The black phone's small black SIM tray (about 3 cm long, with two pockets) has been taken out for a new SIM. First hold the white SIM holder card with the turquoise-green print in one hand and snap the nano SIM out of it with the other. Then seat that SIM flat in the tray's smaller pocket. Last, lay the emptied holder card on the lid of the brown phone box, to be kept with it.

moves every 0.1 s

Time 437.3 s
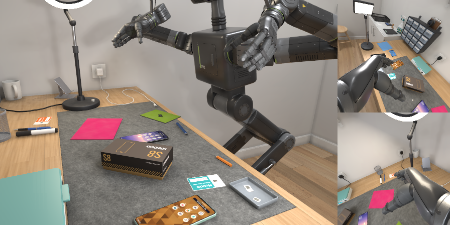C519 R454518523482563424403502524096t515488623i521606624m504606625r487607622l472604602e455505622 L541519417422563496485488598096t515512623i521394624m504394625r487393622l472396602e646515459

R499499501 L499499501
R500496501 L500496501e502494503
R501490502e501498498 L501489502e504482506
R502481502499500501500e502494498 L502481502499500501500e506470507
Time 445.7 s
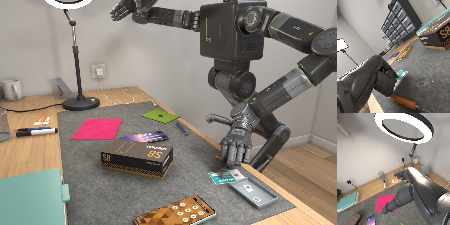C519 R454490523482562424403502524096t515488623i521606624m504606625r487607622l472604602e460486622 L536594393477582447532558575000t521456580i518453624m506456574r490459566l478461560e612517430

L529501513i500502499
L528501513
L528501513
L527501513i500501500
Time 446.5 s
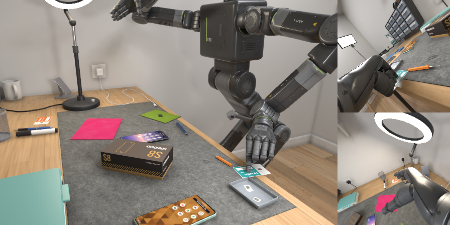C519 R454490523482562424403502524096t515488623i521606624m504606625r487607622l472604602e460486622 L553594400477582447532558575000t521456580i517451625m506456574r490459566l478461560e616507429

hold
Li500504498
hold
L500498502i500502499
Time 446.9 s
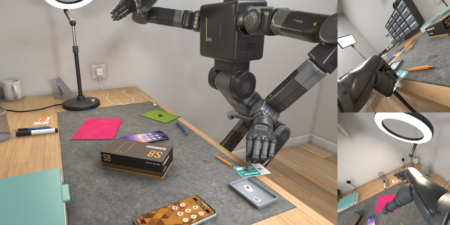C519 R454490523482562424403502524096t515488623i521606624m504606625r487607622l472604602e460486622 L553594400477582447532558575000t521456580i517454624m506456574r490459566l478461560e616507429

L501494502i500503499
L506487501
L516479499i500501500
L525473498i500498501
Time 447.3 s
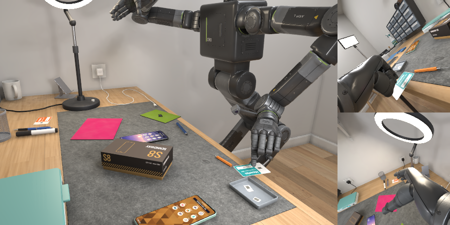C519 R454490523482562424403502524096t515488623i521606624m504606625r487607622l472604602e460486623 L556589400478582447532557575000t521456580i518456623m506456574r490459566l478461560e616500429

L531470498i499497501
L527475499
L514486499
hold
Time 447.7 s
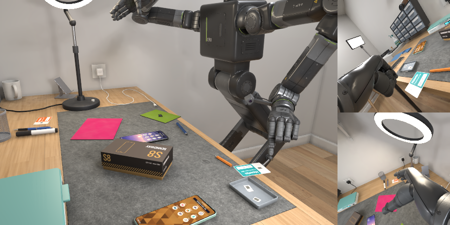C519 R454490524482562424403502524096t515488623i521606624m504606625r487607622l472604602e460486623 L566580399477582447532557575000t521456580i517453624m506456574r490459566l478461560e615485429

hold
hold
hold
hold
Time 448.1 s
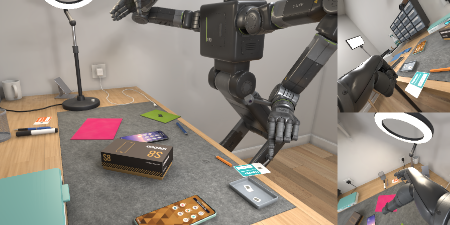C519 R454490523482562424403502524096t515488623i521606624m504606625r487607622l472604602e460486623 L566580399478582447532557575000t521456580i517453624m506456574r490459566l478461560e615485429

L499498502
hold
hold
hold
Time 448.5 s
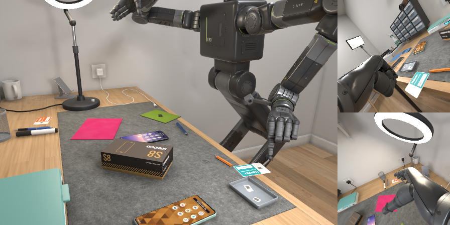C519 R454490523482562424403502524096t515488623i521606624m504606625r487607622l472604602e460486623 L566580399478582447532557575000t521456580i517453624m506456574r490459566l478461560e615485429

Lt499500502i499496501
Lt499502518i498482504
Lt497519538i497461504
Lt495542540i498451500l501500500
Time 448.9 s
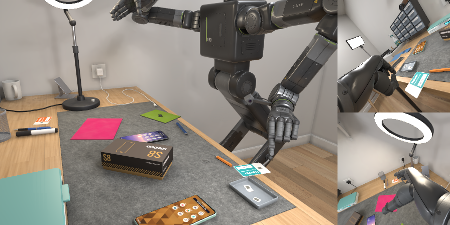C519 R454490523482562424403502524096t515488623i521606624m504606625r487607622l472604602e460486623 L566580399478582447532557575010t519465611i515425629m506456574r490459566l478461560e615485429

Lt495551522i500465497
Lt498534505i501478495
Lt499517498
Lt500507498
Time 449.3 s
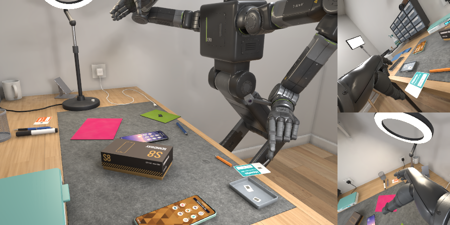C519 R454490523482562424403502524096t515488623i521606624m504606625r487607622l472604602e460486623 L566580399478582447532557575069t515509624i515395624m506456574r490459566l478461560e615485429

Lt500504499
Lt500496501i500506502
L505500496498494497500t500488502i500513502
L511501489497488494500t500484501i500516501
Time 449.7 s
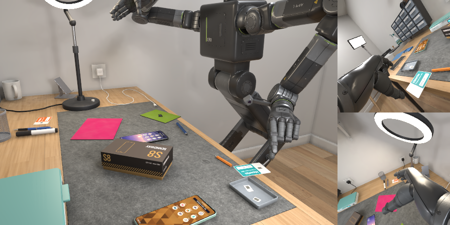C519 R454490523482562424403502524096t515488623i521606624m504606625r487607622l472604602e460486623 L567580398483582445530558576057t515503625i515405626m506456574r490459566l478461560e615486429

L514502485496484492500t500487500i500511500
L514502484496482491500t500490500i500510500
L514502484496482491500t500489500i500512500
L513502485496482492500t500487500i500511500
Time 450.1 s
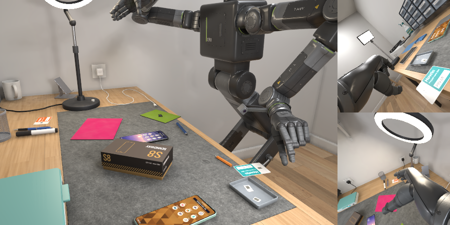C519 R454490523482562424403502524096t515488623i521606624m504606625r487607622l472604602e460486623 L574582390506579439518559579034t515488625i515421626m506456574r490459566l478461560e616491429

L512503486497482492500t500489500i500511500
L510503487500482493500t500491500i500511500
L509503488503482495500t500491500i500506500
L508503489504482495500t500497500i500505500
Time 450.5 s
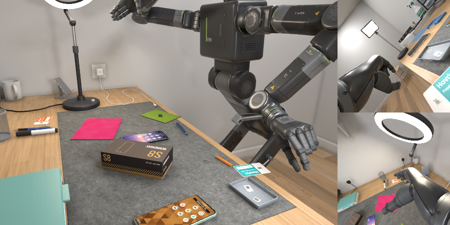C519 R454490523482562424403502524096t515488623i521606624m504606625r487607622l472604602e460486623 L580583385528579445502557582017t515475625i516431626m506456574r490459566l478461560e616498428

L507503490505482495500t500496500
L507503491505481496500t500497499i500506499r500500499l501500499
L507503493506481497500t500498500i500501500r500501500
L506502495507482497500
